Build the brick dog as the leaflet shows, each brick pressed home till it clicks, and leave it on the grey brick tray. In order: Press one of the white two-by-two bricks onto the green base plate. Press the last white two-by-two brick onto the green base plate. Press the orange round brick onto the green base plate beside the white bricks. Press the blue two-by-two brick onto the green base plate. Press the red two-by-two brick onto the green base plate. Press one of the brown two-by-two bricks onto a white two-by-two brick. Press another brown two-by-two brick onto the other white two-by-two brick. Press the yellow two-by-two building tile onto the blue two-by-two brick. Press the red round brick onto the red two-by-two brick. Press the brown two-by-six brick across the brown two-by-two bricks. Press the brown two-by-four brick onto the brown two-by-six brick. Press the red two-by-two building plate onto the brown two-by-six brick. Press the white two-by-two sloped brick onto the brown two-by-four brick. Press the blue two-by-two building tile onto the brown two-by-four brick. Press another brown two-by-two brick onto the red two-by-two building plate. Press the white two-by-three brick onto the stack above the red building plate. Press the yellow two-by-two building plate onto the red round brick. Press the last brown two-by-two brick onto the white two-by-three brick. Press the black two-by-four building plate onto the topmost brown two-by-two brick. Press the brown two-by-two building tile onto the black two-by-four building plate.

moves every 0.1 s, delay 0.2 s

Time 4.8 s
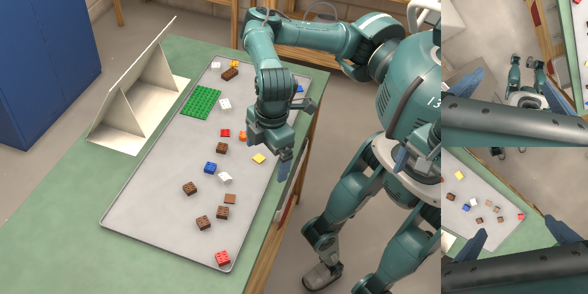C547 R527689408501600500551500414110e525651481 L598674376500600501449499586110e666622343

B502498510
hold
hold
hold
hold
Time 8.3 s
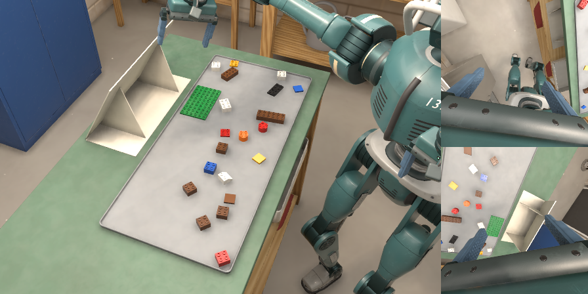C547 R476668493474596500406474477110e531655541 L600674374500600501444499583110e670622346

R482492533495518503500
R482492532495518503500
R481493533495518503500e505496504
R481493533495518503500e503496502
R482492533494518504500
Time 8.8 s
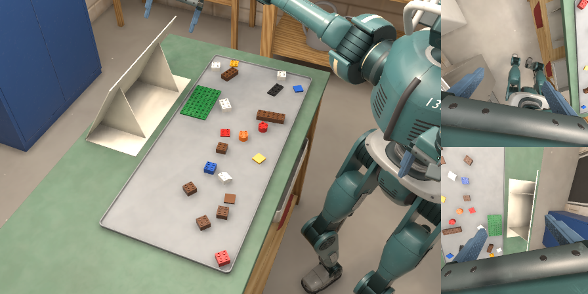C547 R466664510469595500406469512110e533656544 L600674374500600501444499583110e670622346

R482493532494518503500
R482492533494518503500
R482492532494518503500
R483492530494517504500
R484493528493517504500
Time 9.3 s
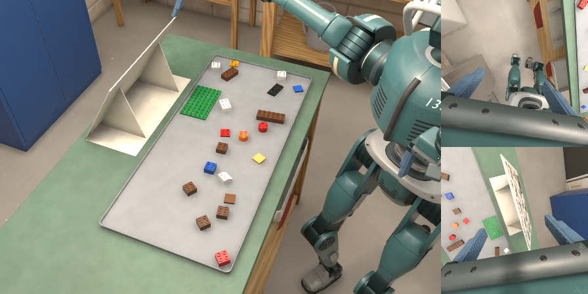C547 R456660528464593501417468546110e534654544 L600674374500600501444499583110e670622346

R486494524493518504500
R487495521493518503500
R489496517493517503500
R492496513494516503500
R496498508496510502500
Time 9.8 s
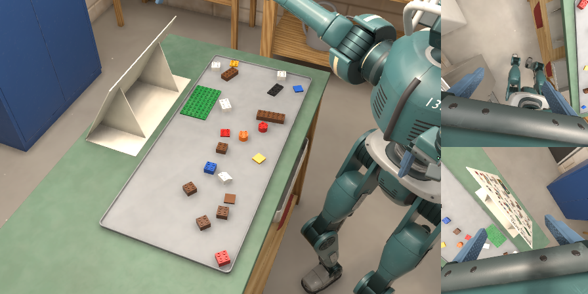C547 R448657542459591501439472574110e532650540 L600674374500600501444499583110e670622346

hold
hold
hold
hold
R506510507500502499460
R513521515499504498460
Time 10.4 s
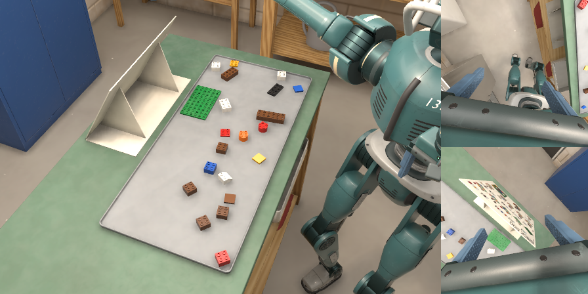C547 R447656545457590501449475582110e532649539 L600674374500600501444499583110e670622346

R519532523498506496460
R523538526498507495460
R526542528498508494460
R526543529498508494462
R526542529498508494500
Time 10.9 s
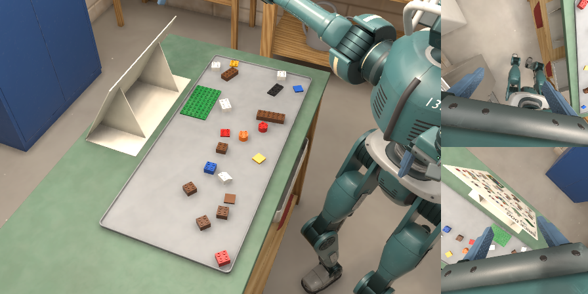C547 R454669553462592503454479586079e537660550 L600674375500600501444499583110e670622346

R526542528498508495500
R526542528498508495500
R526542528498507494500e522525512
R526541528498507494500
R525541527497508495500
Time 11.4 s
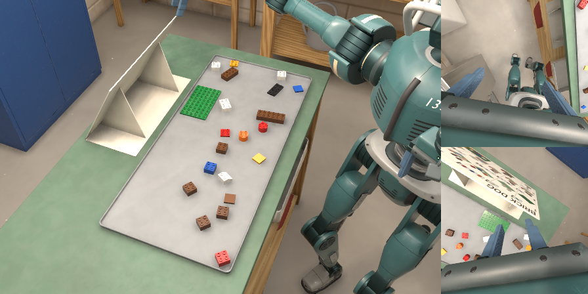C547 R468692568472596505466485593041e549675561 L600674374500600501444499583110e670622346

R526542528498508495500
R525541528498507495500
R526542528498508494500e517518504
R525542526498508494500
R523545524498508494500
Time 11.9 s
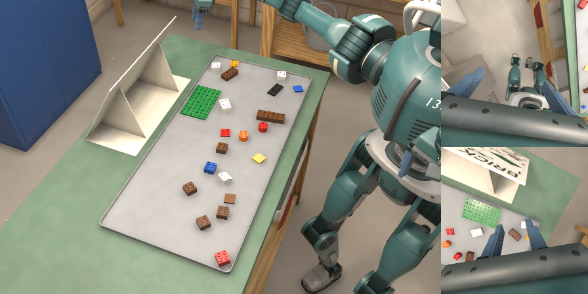C547 R482714584482598504479492597041e561686567 L600674374500600501444499583110e670622346

R519547521498508495500
R515551516498508495500e505511499
R512552511498507495500e500512497
R507550507499507495500e495510495
R504543504499506496500e492507494
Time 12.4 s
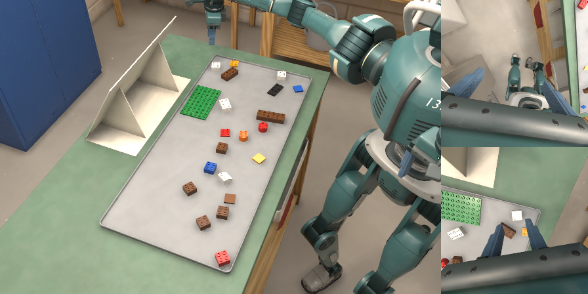C547 R494739596493600502493498600041e567692567 L601674374500600501444499583110e670622346

R502532502499504498500
R501521501499503499500
R500511500
hold
hold
